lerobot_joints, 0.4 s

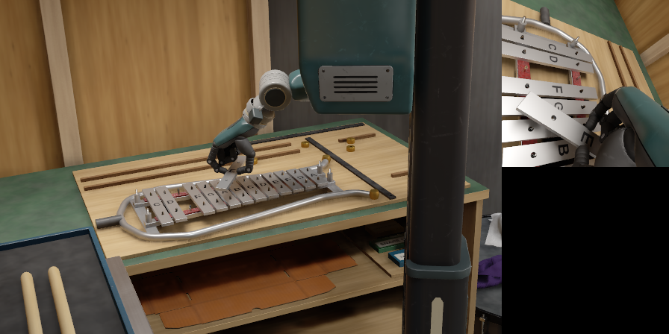R joints -44 44 22 120 37 -47 16, 322 -381 70, -1 0 -100, 100 -8 -1, 11, tips 17 29 107, 18 64 108, 6 45 63, -10 43 56, -22 41 51. Torso joints 830. Base. Camera -10 1125 692, 18 -91 -37, -98 -17 -5
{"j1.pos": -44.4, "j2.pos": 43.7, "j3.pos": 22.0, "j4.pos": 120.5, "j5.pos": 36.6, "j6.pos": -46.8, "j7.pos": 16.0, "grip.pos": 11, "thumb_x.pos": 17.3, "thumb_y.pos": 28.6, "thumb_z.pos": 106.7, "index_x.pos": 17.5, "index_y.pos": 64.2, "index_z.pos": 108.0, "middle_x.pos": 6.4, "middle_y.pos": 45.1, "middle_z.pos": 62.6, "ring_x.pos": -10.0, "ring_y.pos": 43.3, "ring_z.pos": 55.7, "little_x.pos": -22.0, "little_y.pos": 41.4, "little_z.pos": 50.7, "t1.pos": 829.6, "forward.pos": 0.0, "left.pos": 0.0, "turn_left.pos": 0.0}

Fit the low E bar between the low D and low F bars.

{"j1.pos": -28.5, "j2.pos": 64.9, "j3.pos": 1.0, "j4.pos": 111.3, "j5.pos": 60.8, "j6.pos": -36.6, "j7.pos": -6.1, "grip.pos": 0, "thumb_x.pos": 17.0, "thumb_y.pos": 35.4, "thumb_z.pos": 102.9, "index_x.pos": 18.8, "index_y.pos": 56.2, "index_z.pos": 104.7, "middle_x.pos": 6.5, "middle_y.pos": 44.3, "middle_z.pos": 63.1, "ring_x.pos": -10.1, "ring_y.pos": 43.5, "ring_z.pos": 55.5, "little_x.pos": -21.7, "little_y.pos": 41.4, "little_z.pos": 50.7, "t1.pos": 829.5, "forward.pos": 0.0, "left.pos": 0.0, "turn_left.pos": 0.0}
